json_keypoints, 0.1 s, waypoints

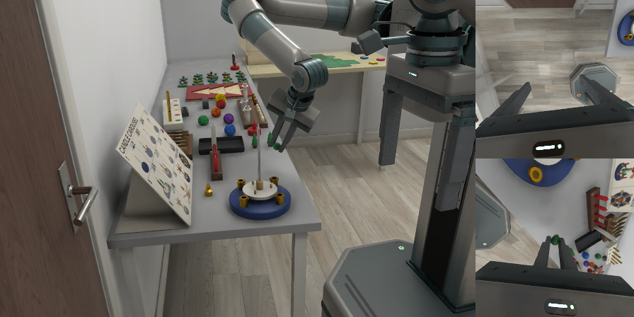R 437 -119 88, 14 -49 -86, 70 -57 43, 21. L 414 441 260, 0 0 -100, 0 -100 0, 128. Base. Camera 766 892 541, -18 -89 -42, -97 22 -4
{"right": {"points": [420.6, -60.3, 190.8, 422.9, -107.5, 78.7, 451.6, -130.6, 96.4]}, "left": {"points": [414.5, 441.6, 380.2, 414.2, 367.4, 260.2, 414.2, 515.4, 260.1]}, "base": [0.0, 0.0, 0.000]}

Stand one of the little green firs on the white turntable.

{"right": {"points": [420.3, -38.8, 206.3, 446.2, -73.5, 93.9, 457.2, -87.7, 102.6]}, "left": {"points": [414.4, 441.9, 379.7, 414.3, 367.9, 259.7, 414.3, 515.9, 259.7]}, "base": [0.7, 0.3, 0.000]}
